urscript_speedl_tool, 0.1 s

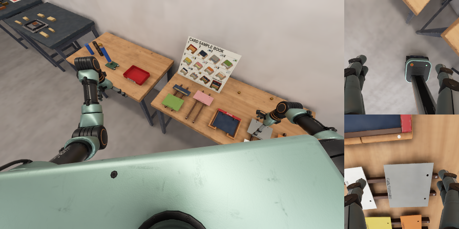R 570 726 271, 0 100 -1, 55 1 83, 126, tips 0 -78 144, 12 77 145, -12 77 145. L -365 588 410, 0 100 0, 99 0 12, 126, tips 0 75 145, 12 -74 147, -12 -74 147. Base. Camera 1660, 0 90 44, 100 0 0

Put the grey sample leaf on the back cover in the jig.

speedl(in_tool([-0.127, 0.052, 0.000, 0.00, 0.00, 0.00]), a=5) # right
rq_move(0) # right
set_thumb([0.000, 0.000, 0.000]) # right
set_index([0.000, 0.000, 0.000]) # right
set_middle([0.000, 0.000, 0.000]) # right
speedl(in_tool([0.000, 0.000, 0.000, 0.00, 0.00, 0.00]), a=5) # left
rq_move(0) # left
set_thumb([0.000, 0.000, 0.000]) # left
set_index([0.000, 0.000, 0.000]) # left
set_middle([0.000, 0.000, 0.000]) # left
set_base([0.000, 0.000, 0.00])
